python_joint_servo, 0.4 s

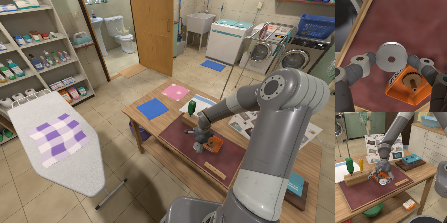R joints 20 39 30 120 -47 36 29, 517 46 879, 0 0 -100, 100 0 0, 53, tips 0 -38 176, 30 110 168, 0 38 178, -30 111 168. Torso joints 810. Base. Camera 20 170 1680, 69 11 -72, 16 -99 0
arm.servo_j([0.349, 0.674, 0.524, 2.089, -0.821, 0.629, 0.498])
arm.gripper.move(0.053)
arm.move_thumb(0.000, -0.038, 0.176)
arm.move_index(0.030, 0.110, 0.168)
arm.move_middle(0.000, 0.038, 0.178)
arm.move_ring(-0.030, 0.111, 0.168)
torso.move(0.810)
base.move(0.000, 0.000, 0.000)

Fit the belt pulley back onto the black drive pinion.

arm.servo_j([0.612, 0.571, 0.590, 2.138, -0.748, 0.691, 0.328])
arm.gripper.move(0.038)
arm.move_thumb(0.000, -0.028, 0.174)
arm.move_index(0.030, 0.098, 0.175)
arm.move_middle(0.000, 0.023, 0.175)
arm.move_ring(-0.030, 0.099, 0.174)
